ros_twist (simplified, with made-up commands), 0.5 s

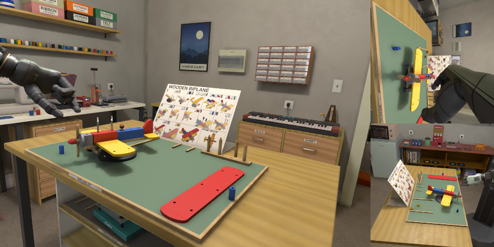R 420 -218 201, -40 -62 -68, 82 -58 4, 37, tips 20 18 149, 20 94 150, 8 53 90, -13 48 80. Base. Camera -340 -254 332, 89 -41 -22, -41 -91 5

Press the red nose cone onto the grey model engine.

twist: {linear: {x: 0.042, y: -0.013, z: -0.051}, angular: {x: 0.10, y: -1.05, z: -0.44}}
gripper: {position: 0.037}
thumb: {thumb_x: 0.000, thumb_y: 0.000, thumb_z: 0.000}
index: {index_x: 0.000, index_y: 0.000, index_z: 0.000}
middle: {middle_x: 0.000, middle_y: 0.000, middle_z: 0.000}
ring: {ring_x: 0.000, ring_y: 0.000, ring_z: 0.000}
cmd_vel: {linear: {x: 0.000, y: 0.000}, angular: {z: 0.000}}
